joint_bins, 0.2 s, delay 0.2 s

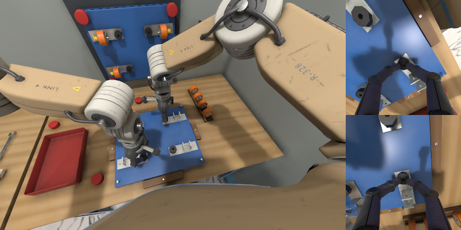R joints 108 -11 -136 73 -46 28 -166, 431 -66 62, 1 0 -100, 97 -25 1, 12, tips 0 -15 146, 0 14 146. L joints 96 -2 -106 111 -73 -1 166, 272 59 62, 0 0 -100, -81 58 1, 12, tips 0 14 146, 0 -14 146. Torso joints 516. Base. Camera 91 -18 555, 56 -14 -81, -25 -97 0

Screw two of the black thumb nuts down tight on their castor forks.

118 133 146 119 106 120 196 24 128 128 128 128 128 128 136 125 117 128 142 134 43 26 128 129 128 128 128 128 128 128 128 128
